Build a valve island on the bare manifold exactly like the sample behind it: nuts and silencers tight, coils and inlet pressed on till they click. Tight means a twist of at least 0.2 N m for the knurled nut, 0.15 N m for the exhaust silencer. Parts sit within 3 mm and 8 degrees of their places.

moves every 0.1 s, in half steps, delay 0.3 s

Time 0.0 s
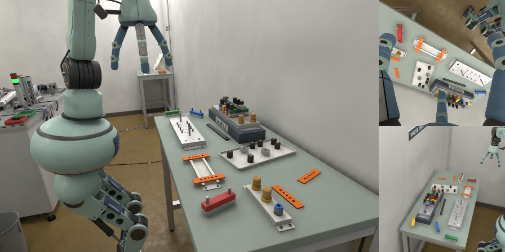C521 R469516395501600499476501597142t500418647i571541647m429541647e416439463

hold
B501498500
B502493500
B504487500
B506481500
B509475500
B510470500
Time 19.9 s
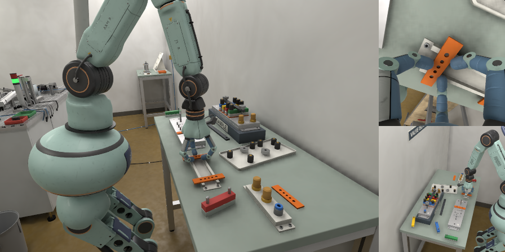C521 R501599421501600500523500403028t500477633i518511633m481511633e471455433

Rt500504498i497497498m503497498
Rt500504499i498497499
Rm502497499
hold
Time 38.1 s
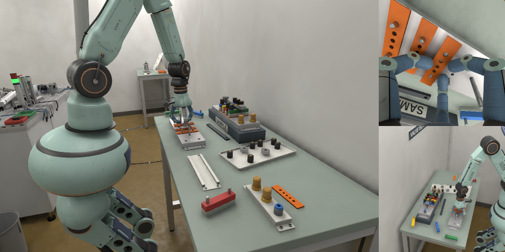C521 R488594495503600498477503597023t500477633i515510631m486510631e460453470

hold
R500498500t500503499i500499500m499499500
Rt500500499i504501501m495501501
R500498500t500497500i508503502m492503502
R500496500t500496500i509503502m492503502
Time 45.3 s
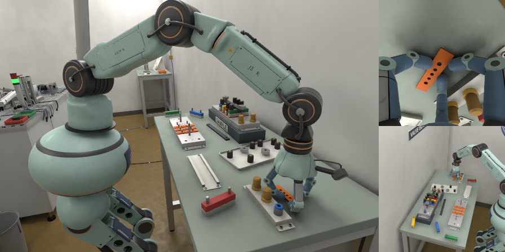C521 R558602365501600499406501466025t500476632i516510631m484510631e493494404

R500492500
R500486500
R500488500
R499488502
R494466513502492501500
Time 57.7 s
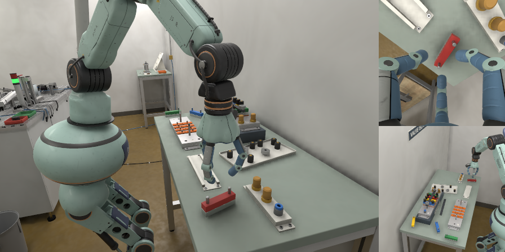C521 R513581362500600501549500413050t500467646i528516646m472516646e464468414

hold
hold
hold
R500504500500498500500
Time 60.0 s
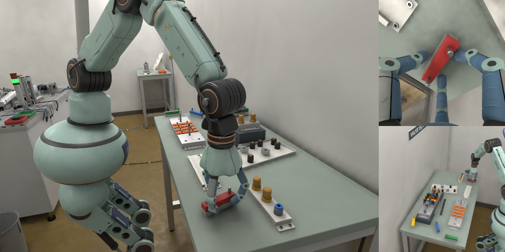C521 R514594360501600500550499413038t500474647i524514647m477514647e468475410

hold
Ri494496498m506496498
Rt500506498i498496499m502496499
Rt500507498i500496500
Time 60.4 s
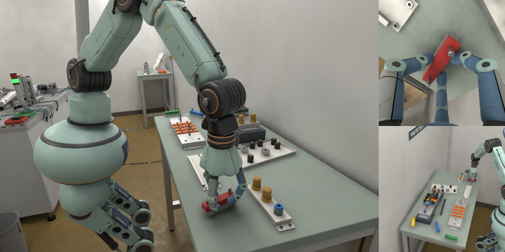C521 R514594360501600500550499413025t500478646i517511645m483510645e468475410

hold
hold
Ri499495499m500495499
hold
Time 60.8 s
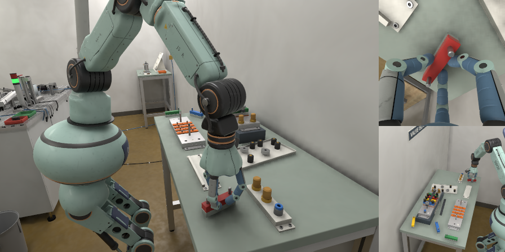C521 R513594360501600500550499413023t500478646i515510645m485510645e468475410

R500492500
R499478502
R499456510t500506497i501495499
R495436524500502500500
R491426552500506500500t500507497m499495500
R485426581502508501500t500506497i497498498m503497498
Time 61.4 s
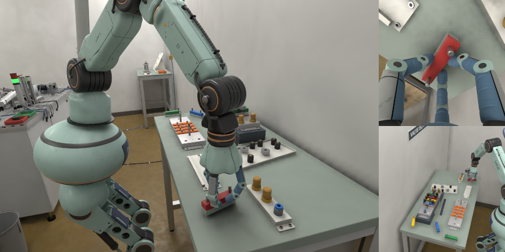C521 R513591361501600499550499413022t500478647i515510645m485510645e467472412

R481436603501508502500
R480450613501508502500
R479462619504508501500
R477470623504508501500
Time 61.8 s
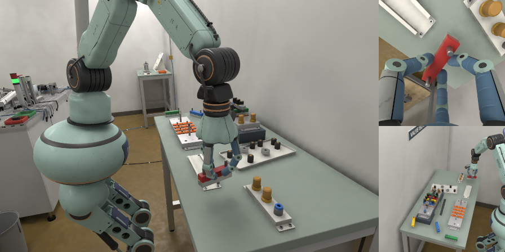C521 R511575374501600500546499411022t500477646i515510644m485509644e460458425

R477478624504508501500t500506498i499496499m502497499
R479482625504506501500
R479488623503506503500
R479492625503508503500
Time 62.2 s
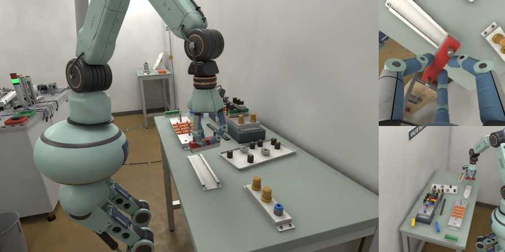C521 R506568400501600500541500409022t500478646i514510644m486510644e451448441

R477496624502508501500
R477500624502508501500i498497499
R479506625504508501500
R479512623506508502500
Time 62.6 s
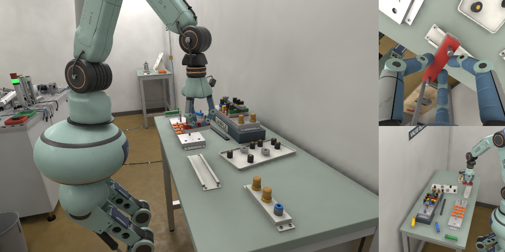C521 R502565427500600501536501407022t500478646i514510644m486510644e442442452

R479518623504508501500
R477524623504508501500
R480536615504508499500
R482550605504506499500
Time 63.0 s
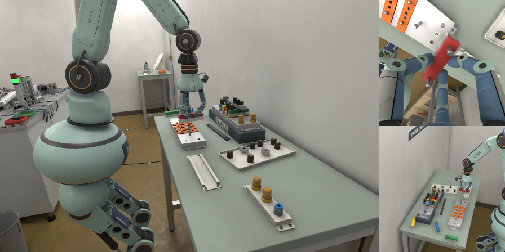C521 R497567455500600502531502405022t500478646i514510644m486510644e438440459

R489554574504506501500
R492552541
R497538518
R498518506
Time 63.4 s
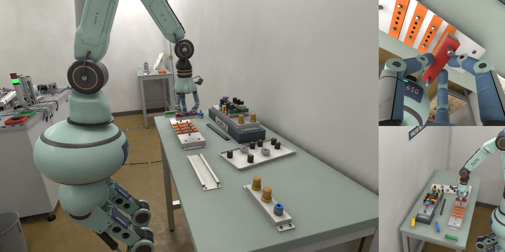C521 R493576478500600503526503403022t500478646i514510644m486510644e444443466

R499504502
R500502500
hold
hold
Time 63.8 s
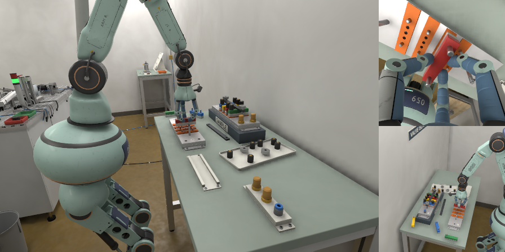C521 R492582482500600505524505403022t500478646i514510644m486510644e448445467

R500500500500502500500
R498502499499502498500
R498506501497502497500
R499508502
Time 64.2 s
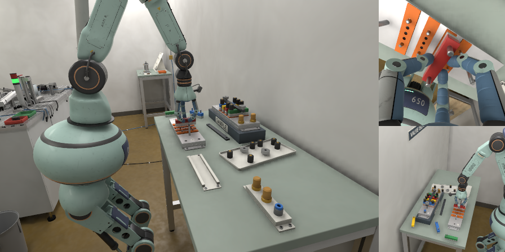C521 R492583482500600505524505403022t500478646i514510644m486510644e448446467

R500510500
R500510500
R500510500
R500510500
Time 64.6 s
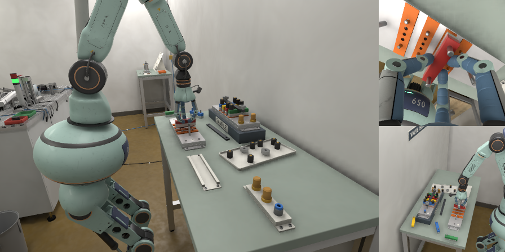C521 R492584482501600503523503403022t500478646i514510644m486510644e449446468

R500510500
R500506500
hold
hold
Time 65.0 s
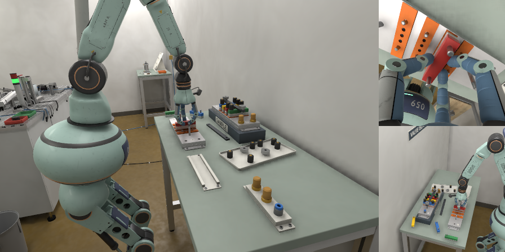C521 R492587482501600503523503403022t500478646i514510644m486510644e451447469

Rt500503499i499498499m501498499
Rt500500499i499500500m500499500
R500498500t500498500i502501500m498501500
R500496500t500496500i504502500m496502500
R500496500t500491500i512506501m489506501
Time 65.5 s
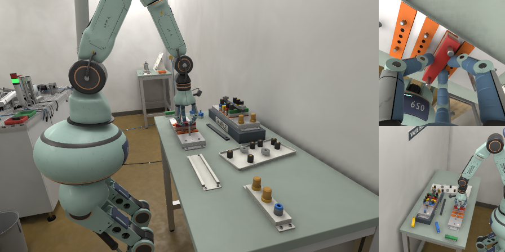C521 R492587482501600503523503403022t500477646i514510644m486510644e452448469

R500494500t500491501i512505502m488506502
R500484500t500495500
R499470502500496500500i505502501m494502501
R498456506500474500500i503501501
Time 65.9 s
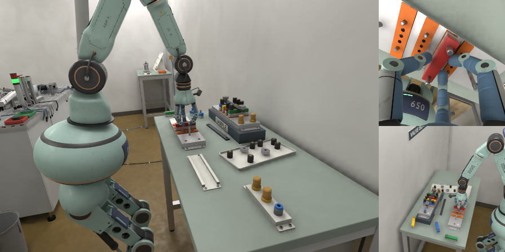C521 R492586482501600503523503403036t500470646i521513645m480513645e451447468

R496448515500450500500
R489446538500428500500
R483448560498412499500
R480460577498406499500
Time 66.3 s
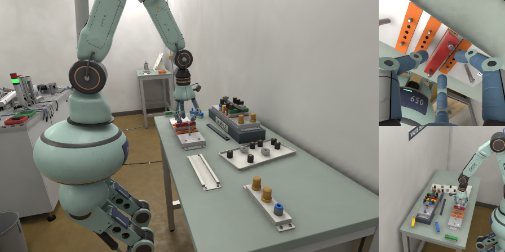C521 R492579483501600503536503407048t500468646i528516646m472516646e443443467

R480476586500406500500
R479488588499406502500
R477496589499406502500
R476504591502406501500
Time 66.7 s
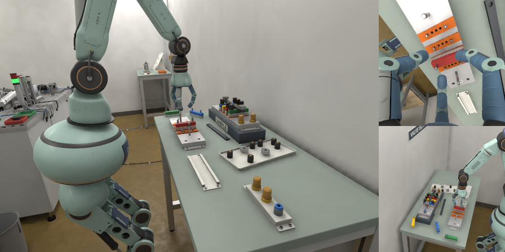C521 R487569497500600502586501448049t500468646i528516647m472516646e436441469

R476510591502406501500
R477516589502406501500
R477520589502404501500
R478524585502406501500
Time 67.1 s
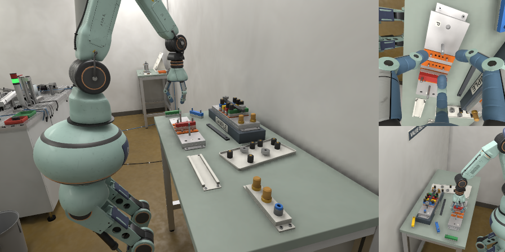C521 R482568517500600500598500517049t500468646i528516647m472516646e439443477

R478530585502406501500
R478536583502406501500
R479542579502406499500
R483548568502412499500
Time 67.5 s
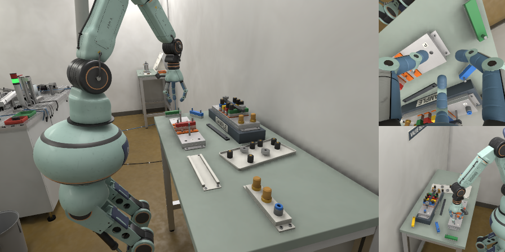C521 R477573536499600499562501578049t500468646i528516647m472516646e442448489

R485550552502424501500
R491544533502442501500
R496532513502462501500
R499516504502480501500
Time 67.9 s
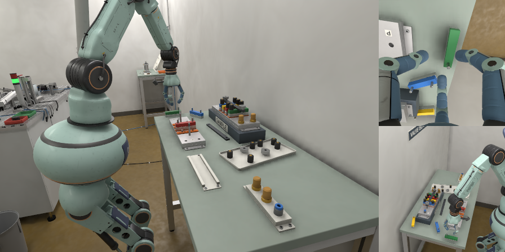C521 R473583552500600499499501600049t500468646i528516647m472516646e445456502

hold
hold
hold
R498504499
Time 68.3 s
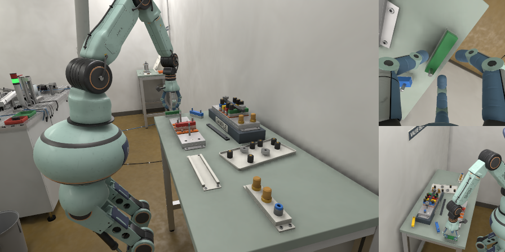C521 R472588555500600500474500597049t500468646i528516647m472516646e446459505

R498508499502502499500
R498510499
R500510500
R500512500
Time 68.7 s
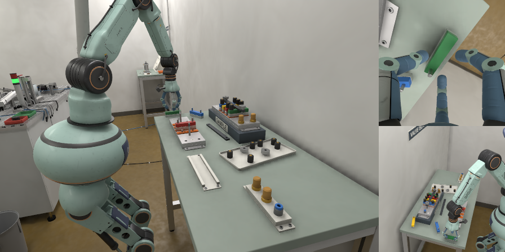C521 R471589555501600501475499597049t500468646i528516647m472516646e446459505

R500512500
R500512500
R500512500
R500510500
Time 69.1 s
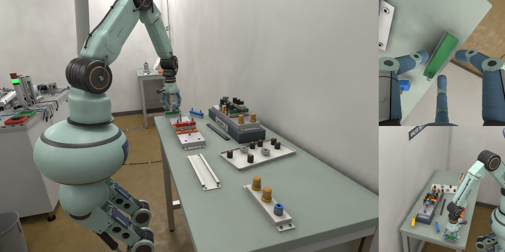C521 R471592555501600501475499597049t500468646i528516647m472516646e447460506

R500508500
hold
hold
Ri499499500
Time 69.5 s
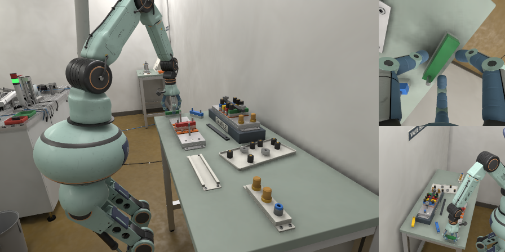C521 R471594555501600501475499597049t500468646i528516647m472516646e448462507

Rt500511501i489494500m509494501
hold
Rt500510500i494496500m510494500
Rt500504498i494496498m506497498
Rt500506497i492495496m507496496
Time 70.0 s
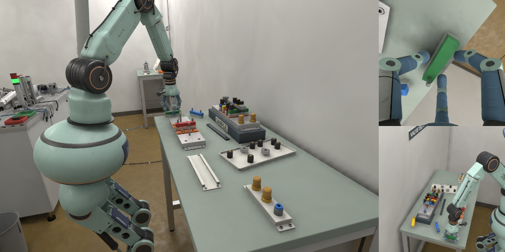C521 R471594555501600501476499597034t500475647i521512647m477513647e448462507

Ri491495496
Rt500508497m504496498
Ri497496499
Ri499495499m501496499
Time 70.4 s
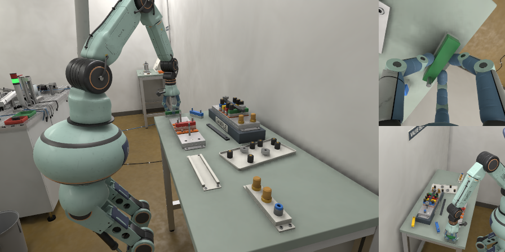C521 R471594555501600501476499597023t500478646i515510645m484510645e448462507

hold
Ri499494499m501495499
R500492500
R500482500
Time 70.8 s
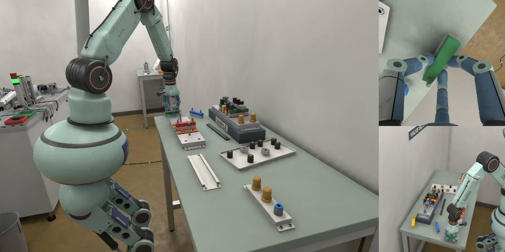C521 R471594555501600501476499597022t500478646i514510645m485510645e448462507

R500466492500516500500
R503446482498540499500
R510430463498562501500i500494498m500495499
R517426440499578502500
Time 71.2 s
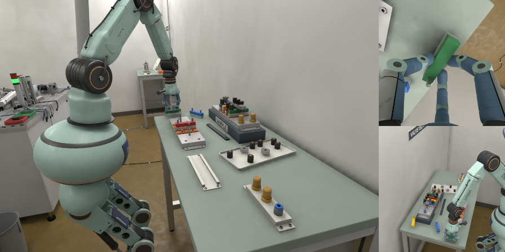C521 R472590555501600501480499598022t500478646i514510645m485510645e447459505

R522428423498588499500
R523434413498592501500
R524442407498592501500
R526446403498594501500i501494499m499495499
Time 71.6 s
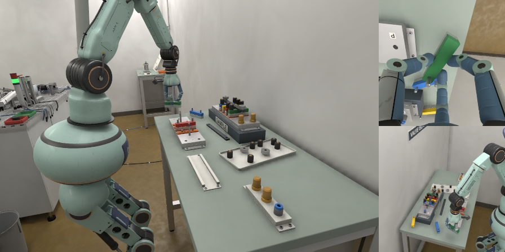C521 R475574543501600501535499594022t500478646i514509645m484510645e442449491

R527452399498594501500
R528462396498592501500
R528470394498592501500
R531478392499592502500
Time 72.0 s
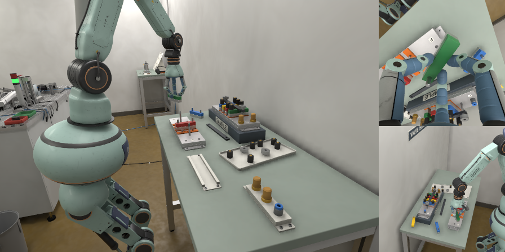C521 R480563522499600501587500549022t500478647i514509645m484509645e436442475

R531490392499592502500
R529504392497592503500
R527524398498592501500
R526548401498594501500
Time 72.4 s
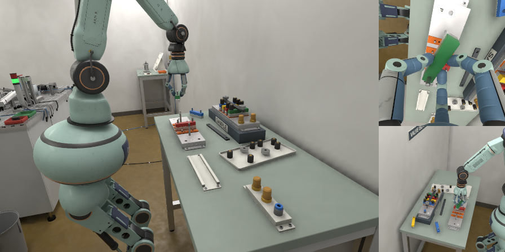C521 R487558498498600502598502480022t500477647i514509645m484509645e430438465

R523568421499590502500
R515582446500584500500
R509582467498572499500
R504566485498556499500
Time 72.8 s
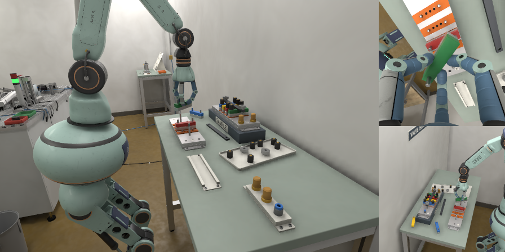C521 R492567478498600504563505422022t500477647i514509645m484509645e436440463

R502544494499536498500
R499522498
R498508499500502500500
R500502500
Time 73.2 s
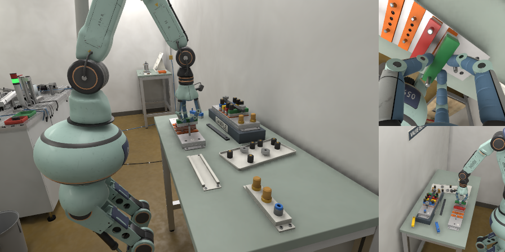C521 R494581473500600505524505403022t500477647i514509645m484509645e448445464

hold
hold
hold
R500502500498500499500
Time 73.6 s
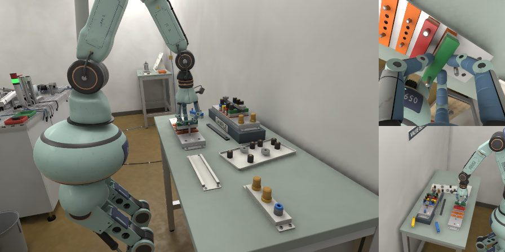C521 R494583473500600505523505403022t500477647i514509645m484509645e449446464

R499506502496502499500
R499508502496502499500
R500510500
R500510500
R500510500
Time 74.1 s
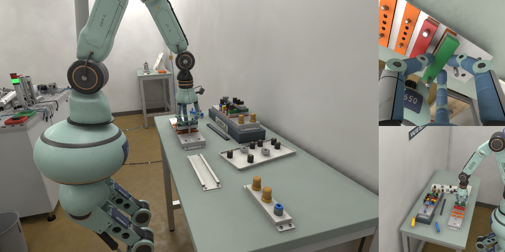C521 R494584473500600503523503403022t500477647i514509645m484509645e450446465

R500510500
R500510500
R500506500
R500502500
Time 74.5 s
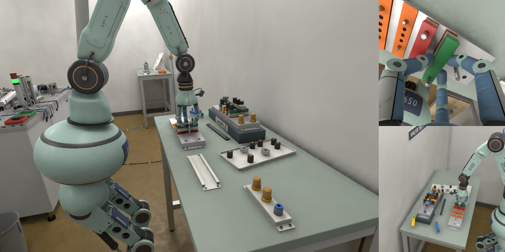C521 R494586473501600503523502403022t500477647i514509645m484509645e452447465

hold
hold
Rt500507497i500496500m500496500
Rt500503499i500498500m500498500
R500498500t500499500i501500500m499500500
